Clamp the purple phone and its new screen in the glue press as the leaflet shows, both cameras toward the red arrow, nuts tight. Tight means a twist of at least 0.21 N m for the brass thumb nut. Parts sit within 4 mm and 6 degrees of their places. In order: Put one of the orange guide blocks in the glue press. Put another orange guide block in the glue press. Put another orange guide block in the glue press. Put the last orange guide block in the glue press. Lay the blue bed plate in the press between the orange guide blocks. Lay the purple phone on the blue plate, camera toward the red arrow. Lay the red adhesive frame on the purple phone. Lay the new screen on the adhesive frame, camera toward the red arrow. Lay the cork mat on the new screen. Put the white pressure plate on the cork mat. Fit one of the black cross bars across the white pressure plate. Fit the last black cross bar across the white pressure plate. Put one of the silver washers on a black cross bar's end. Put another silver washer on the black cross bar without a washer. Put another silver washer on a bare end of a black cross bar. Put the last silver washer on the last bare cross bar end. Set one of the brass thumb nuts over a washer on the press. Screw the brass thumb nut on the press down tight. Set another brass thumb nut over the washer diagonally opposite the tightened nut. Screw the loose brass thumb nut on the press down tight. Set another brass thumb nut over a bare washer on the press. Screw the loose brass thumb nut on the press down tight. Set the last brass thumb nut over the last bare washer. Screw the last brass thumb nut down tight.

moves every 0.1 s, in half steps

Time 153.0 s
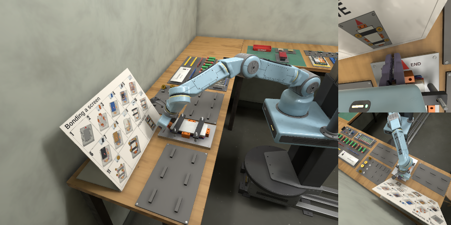C537 R485655426458589515534500594005e579592451

hold
hold
R498506500
hold
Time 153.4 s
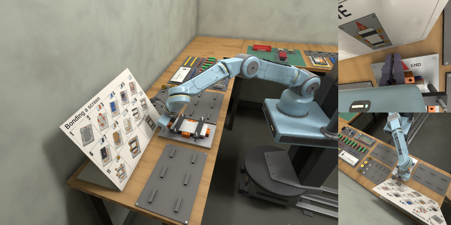C537 R484655426458589515534500594005e579592451

hold
R500508500
R498508500
R498508501
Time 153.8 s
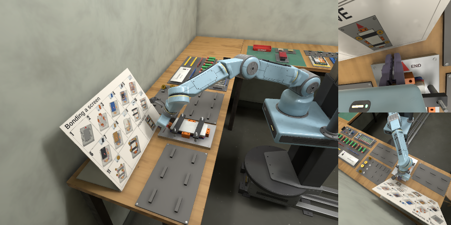C537 R484655426458589515534500594005e579593451

R498506500
R498506500
R498506500
R498506501
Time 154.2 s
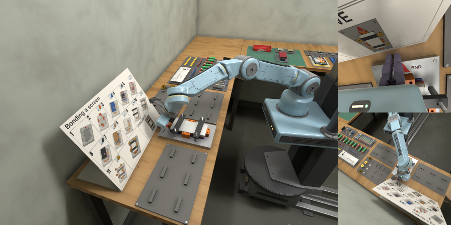C537 R483655427458589515535500594005e578594451

R498506501
R498504500
R498504500
R498504500
